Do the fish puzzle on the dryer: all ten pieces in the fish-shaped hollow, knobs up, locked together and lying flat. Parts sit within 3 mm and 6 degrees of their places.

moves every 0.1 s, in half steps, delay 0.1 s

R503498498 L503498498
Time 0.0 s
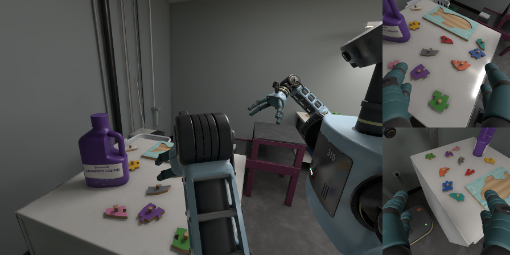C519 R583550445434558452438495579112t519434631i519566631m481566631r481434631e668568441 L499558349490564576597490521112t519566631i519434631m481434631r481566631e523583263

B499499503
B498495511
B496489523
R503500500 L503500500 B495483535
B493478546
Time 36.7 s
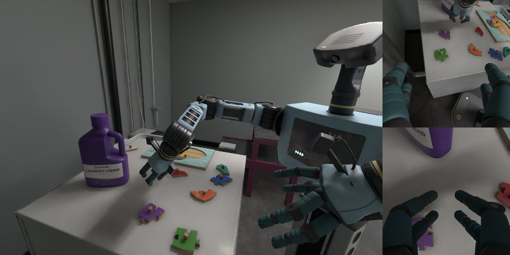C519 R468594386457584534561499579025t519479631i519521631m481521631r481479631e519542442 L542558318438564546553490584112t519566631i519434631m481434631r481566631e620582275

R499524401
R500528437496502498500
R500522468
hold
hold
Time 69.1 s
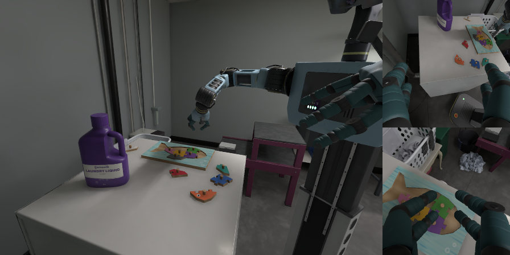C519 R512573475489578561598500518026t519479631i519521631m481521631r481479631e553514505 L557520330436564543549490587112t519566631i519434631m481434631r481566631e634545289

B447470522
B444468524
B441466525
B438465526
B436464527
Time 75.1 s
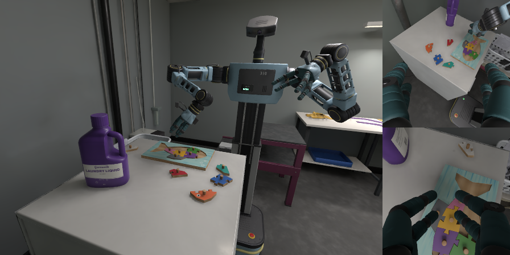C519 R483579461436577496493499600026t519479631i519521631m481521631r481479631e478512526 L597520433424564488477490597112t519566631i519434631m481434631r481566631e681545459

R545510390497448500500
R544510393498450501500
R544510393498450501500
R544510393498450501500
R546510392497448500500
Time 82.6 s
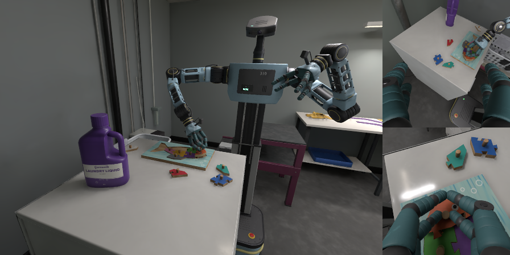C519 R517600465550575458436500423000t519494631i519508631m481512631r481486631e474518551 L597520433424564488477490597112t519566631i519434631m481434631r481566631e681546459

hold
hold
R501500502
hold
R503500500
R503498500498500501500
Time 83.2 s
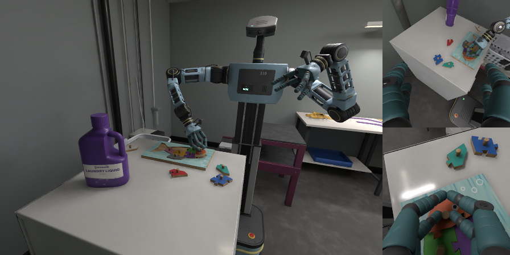C519 R517600465550576458436500423000t519494631i519508631m481512631r481486631e474518551 L597520434424564488477490597112t519566631i519434631m481434631r481566631e681546459

R504500502
R504502502
R504506502
R503510500
R501514502
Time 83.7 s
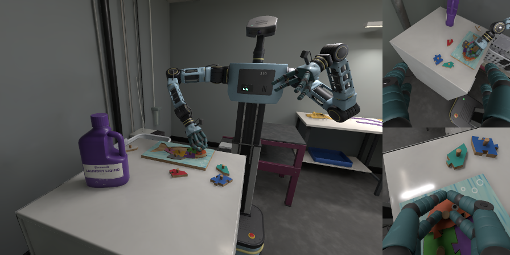C519 R518600465550575457436499423000t519494631i519508631m481512631r481486631e474518551 L597520434424564488477490597112t519566631i519434631m481434631r481566631e681546459

R501514502
R501514502
R501512502
hold
hold
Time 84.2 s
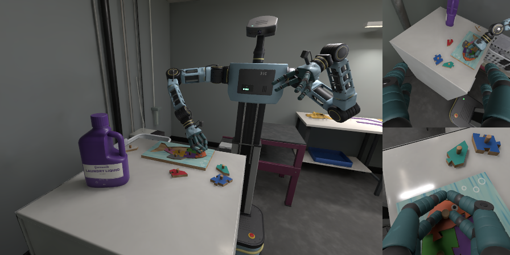C519 R518603464550575457436499423000t519494631i519508631m481511631r481486631e474518549 L597520434424564488477490597112t519566631i519434631m481434631r481566631e681545459

hold
hold
R500498503
R500490503
R500482503500498500500
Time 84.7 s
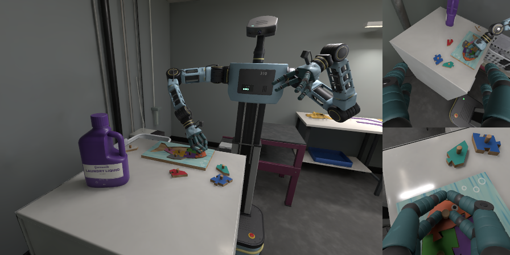C519 R518603464550576457436499423000t519494631i519508631m481511631r481486631e474519549 L597520434424564488477490597112t519566631i519434631m481434631r481566631e681546459

R502478503
R502480503499496498500
hold
R502494503
R501498502500500500500
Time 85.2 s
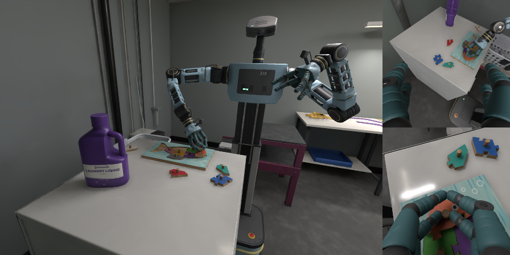C519 R518600465551575458437499422000t519494631i519508631m481511631r481486631e474518551 L597520434424564488477490597112t519566631i519434631m481434631r481566631e681546459

hold
hold
hold
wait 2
R504498502
R504498499
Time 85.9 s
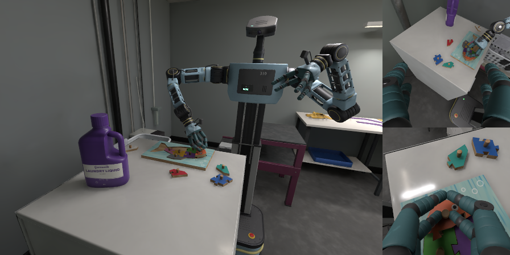C519 R518600465551575458437499422000t519494631i519508631m481511631r481486631e474518551 L597520434424564488477490597112t519566631i519434631m481434631r481566631e681545459

hold
hold
hold
hold
R502500503497500495500
R501500504494502492500
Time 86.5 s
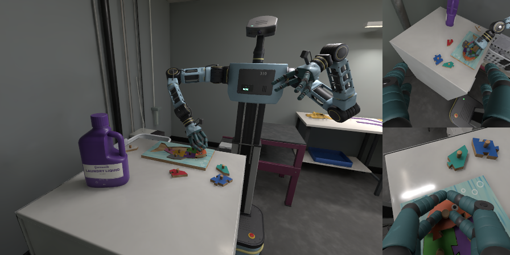C519 R518600464551575458437499422000t519494631i519508631m481511631r481486631e474518551 L597520433424564488477490597112t519566631i519434631m481434631r481566631e681545459

R499500506491502487500
R497500507487504485500
R499498506487502485500e505522521
R498498504489504488500e506528525
R501498504491502491500e508536529
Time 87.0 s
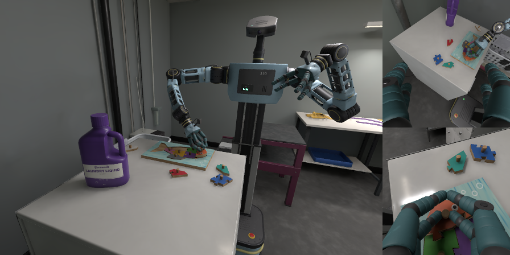C519 R518600465556569454436500423000t519494631i519508631m481511631r481486631e474520553 L597520433424564488477490597112t519566631i519434631m481434631r481566631e681546459

R498500504493502493500e508536526
R498500504
hold
hold
Ri500496498
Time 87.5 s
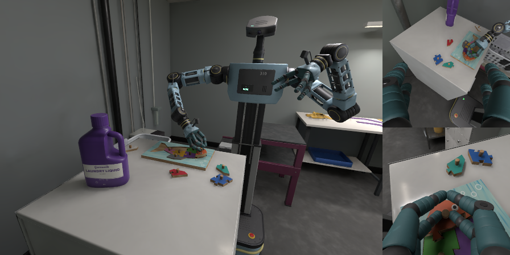C519 R517600465559563450435500424000t519494631i519508631m481511631r481486631e475525558 L597520434424564488477490597112t519566631i519434631m481434631r481566631e681546459

hold
hold
R500500503e503512505
R498502504497502500500i500497499e504514509
R498506504e506520508
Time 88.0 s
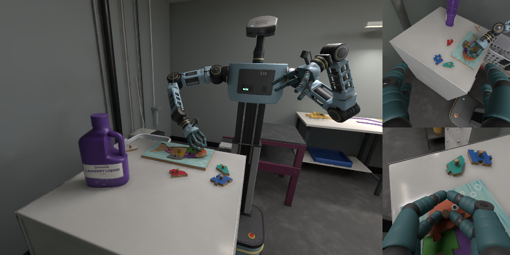C519 R517600465559563450435499424000t519494631i519507630m481511631r481486631e475525558 L597520433424564488477490597112t519566631i519434631m481434631r481566631e681546459

R500510503
R501514502
R501516502
R501516502e506520501
R502514503e506520501
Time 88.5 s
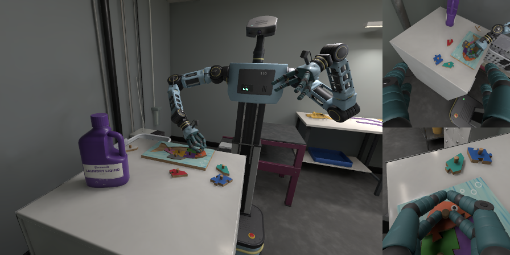C519 R517602465559562448435499424000t519494631i519508631m481511631r481486631e476528559 L597520434424564488477490597112t519566631i519434631m481434631r481566631e681545459

hold
hold
hold
hold
R500498503
R500490503
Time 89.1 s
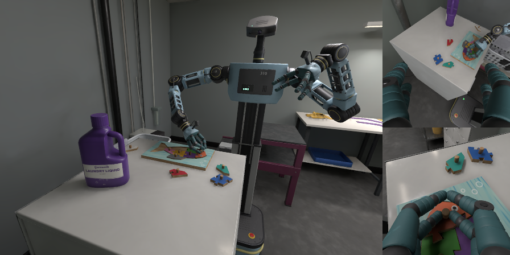C519 R517603465559562448435499424000t519494631i519508631m481511631r481487631e477530560 L597520434424564488477490597112t519566631i519434631m481434631r481566631e681545459

R501484502
R503478500
R506482501
hold
hold
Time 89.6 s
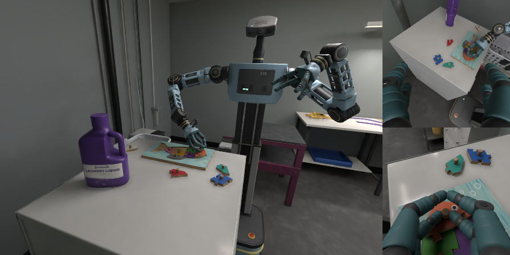C519 R517600465559562448435499424000t519494631i519508631m481511631r481487631e476528560 L597520433424564488477490597112t519566631i519434631m481434631r481566631e681545459

hold
hold
R500498503502500499500
R498498504
R498500504
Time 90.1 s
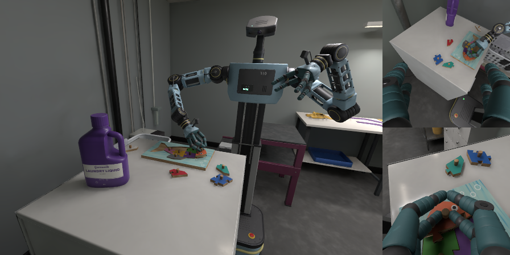C519 R517600465559562448435499424000t519494631i519508631m481511631r481487631e476528560 L597520433424564488477490597112t519566631i519434631m481434631r481566631e681545459

R500502503501502502500
R501506502i500496498
R501510502
R501512502500500500500
R501514502i500497499
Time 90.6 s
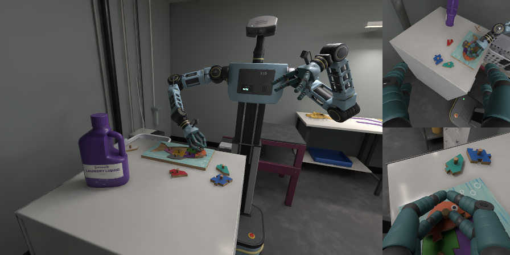C519 R517601465558563449434500425000t519494631i519507630m481511631r481487631e476529560 L597520434424564488477490597112t519566631i519434631m481434631r481566631e681545459

R501514502
R500516503r500506498
hold
R500514503
R500514503
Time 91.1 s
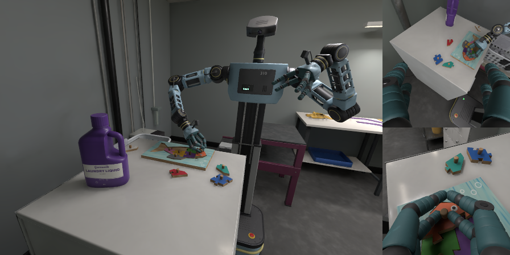C519 R517602465558563448434499425000t519494631i519508631m481509630r481485631e477530560 L597520434424564488477490597112t519566631i519434631m481434631r481566631e681545459

hold
hold
R500506503502500499500
R501500502500500500500
Rt500498500i500500499m500501500r500504498
R501500502t500490500i500508500m500506500r500498499
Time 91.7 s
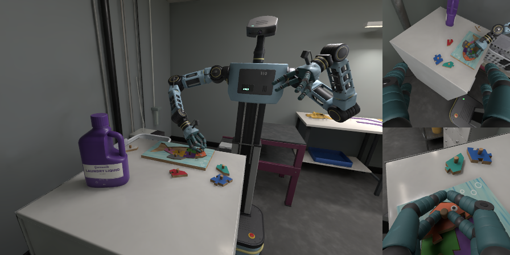C519 R517602465558563448434498425000t519494631i519508631m481509630r481485631e477530560 L597520434424564488477490597112t519566631i519434631m481434631r481566631e681546459

Rt500486501i500512501m500511501r500495500
Rt500488500i500512501m500512501r500494500
Rt500493500m500512501
Rm500511502
Rm500509502r500499500
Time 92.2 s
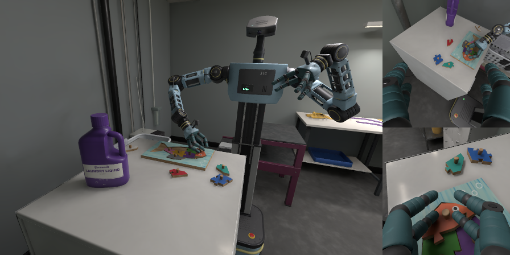C519 R517602465558563448434498425023t519480631i519519631m481517630r481480631e477530560 L597520434424564488477490597112t519566631i519434631m481434631r481566631e681545459

R501498502m500507502
R501482502
R501464502501502502500m500506501
R501454502502514506500m500501500
R504458502501526512500m500497500
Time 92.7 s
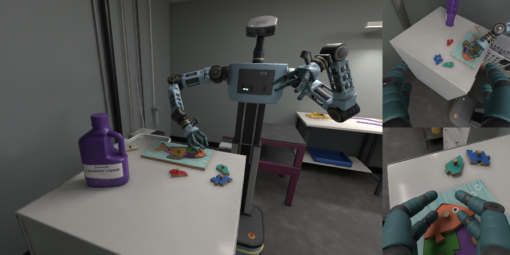C519 R517599465558563448434498425025t519479631i519521631m481526632r481479631e476528560 L597520433424564488477490597112t519566631i519434631m481434631r481566631e681545459

R507472503502536516500m500495499
R510482503501540519500
R511488502503542518500
R512492499503544518500
R509494496503544518500
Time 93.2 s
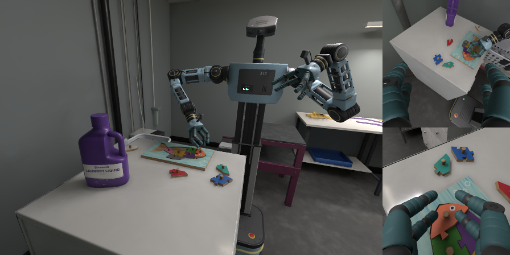C519 R518594465536570438418491443025t519479631i519521631m481521631r481479631e475520563 L597520434424564488477490597112t519566631i519434631m481434631r481566631e681545459

R507494495503546518500
R503494493504548519500
R503496493505548518500
R503496493507548517500
R504498495510548518500
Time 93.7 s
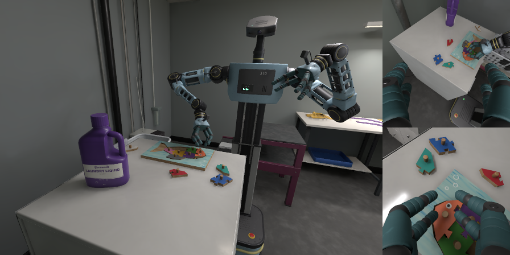C519 R518594464506575434406482470025t519479631i519521631m481521631r481479631e476525561 L597520434424564488477490597112t519566631i519434631m481434631r481566631e681545459

R503498498512546516500
R503500498512544516500
R504500499512540514500e522566448
R504502499510532510500e517542444
R503502500507522507500
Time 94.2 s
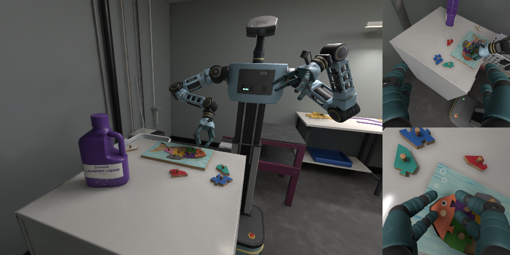C519 R518594463479579442404473498025t519479631i519521631m481521631r481479631e480540554 L597520433424564488477490597112t519566631i519434631m481434631r481566631e681545459

hold
hold
hold
hold
hold
R504508499498498501500e488472476
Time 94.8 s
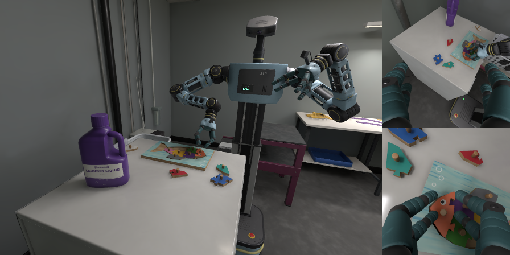C519 R518595463473580446404471504025t519479631i519521631m481521631r481479631e481543549 L597520434424564488477490597112t519566631i519434631m481434631r481566631e681545459

R505518497497496502500e477440453
R500526497e472410429
R500530500e476402421
R492532503500500503500t500504500i500495500m500496500r500505500e487400416
R489526505i500494500e499416425
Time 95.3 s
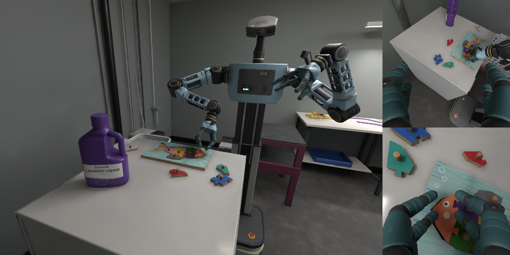C519 R519597462474578444405470503025t519479631i519521631m481521631r481479631e477532540 L597520433424564488477490597112t519566631i519434631m481434631r481566631e681546459

R487518506t500505500m500496500r500505500e505434441
R492510506t500505500i500494500m500496500r500505500e505462465
Rt500505500i500494500m500496500r500505500e503480480
Rt500505500i500494500m500496500r500505500
Rt500505500i500494500m500496500r500505500
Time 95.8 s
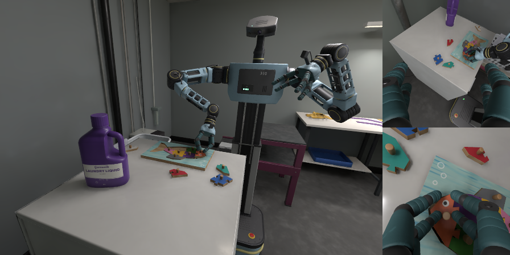C519 R517602462473578444405469503011t519486631i519513631m481516631r481486631e477520529 L597520433424564488477490597112t519566631i519434631m481434631r481566631e681545459

R500500503t500505500i500494500m500498500r500501500
Rt500505500i500494500m500501500r500500499
Rt500505500
Rt500501499i500496498m500495498r500506498
Rt500502498i500495497m500493498r500507498
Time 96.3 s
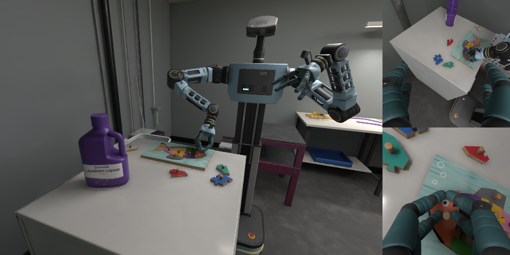C519 R517602463473578444405469503000t519493631i519506632m481515631r481487631e477520529 L597520433424564488477490597112t519566631i519434631m481434631r481566631e681545459

hold
Rt500502499
hold
hold
R501494502
R501490502499502498500
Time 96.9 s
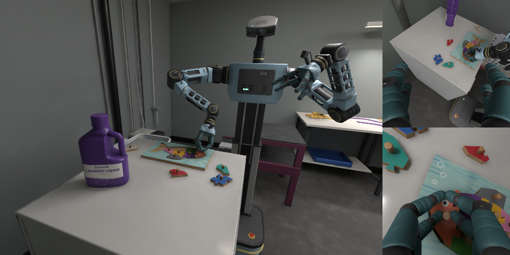C519 R517602463473578444405469503000t519492631i519505631m481514631r481488631e477520529 L597520433424564488477490597112t519566631i519434631m481434631r481566631e681545459

R500486503498504490500
R497486502493508480500m500495498
R493488505491510470500e488504560
R491490504490510465500e488506570
R490494507488512462500e489502571
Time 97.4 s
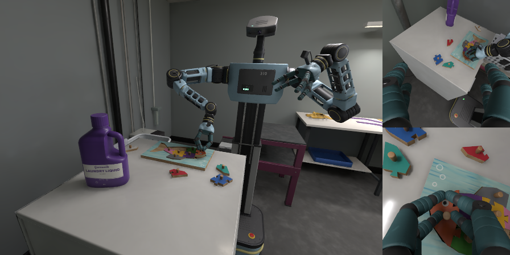C519 R517600463479579443402480508000t519492631i519505631m481514631r481488631e476519534 L597520433424564488477490597112t519566631i519434631m481434631r481566631e681546459

R491496504489510464500e492498562
R495498503492508474500
hold
R501498502498502494500
hold
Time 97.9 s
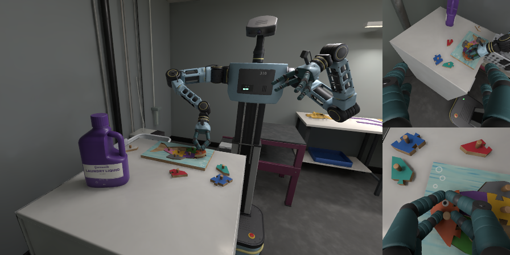C519 R516599463491579439401499514000t519492631i519505631m481514631r481488631e474520545 L597520434424564488477490597112t519566631i519434631m481434631r481566631e681545459

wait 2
R500500503501500502500
R498500501
R498502501
R500502500500500503500
R501506502
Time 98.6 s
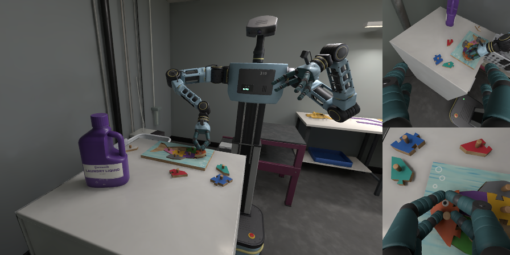C519 R515600463491579439401500514000t519492631i519505631m481514631r481488631e474520545 L597520434424564488477490597112t519566631i519434631m481434631r481566631e681545459

R501510502
R504514502i500497498e504524499
R504516502t500501499e505542518
R504516502e508554529
R498514504e511556536
